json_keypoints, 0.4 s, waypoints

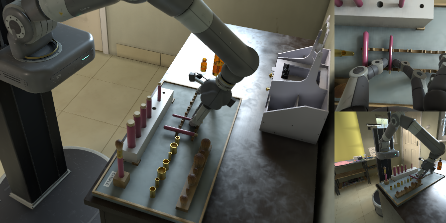R 524 201 35, -41 -10 -91, -17 98 -3, 12, tips 0 -18 175, 30 123 157, 0 17 177, -30 124 157. Base. Camera 893 -697 865, -36 68 -64, 87 49 3
{"arm": {"points": [573.2, 212.4, 144.1, 526.4, 184.9, 35.9, 520.9, 216.2, 35.0], "thumb": [0.0, -18.5, 175.0], "index": [30.3, 123.5, 157.5], "middle": [0.0, 16.6, 177.2], "ring": [-30.3, 124.3, 157.3]}, "base": [0.0, 0.0, 0.000]}

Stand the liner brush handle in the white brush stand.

{"arm": {"points": [572.6, 212.3, 143.7, 525.5, 187.2, 35.4, 520.8, 213.8, 34.7], "thumb": [0.0, -15.6, 175.9], "index": [30.3, 124.5, 156.9], "middle": [0.0, 13.7, 178.1], "ring": [-30.3, 124.9, 156.6]}}
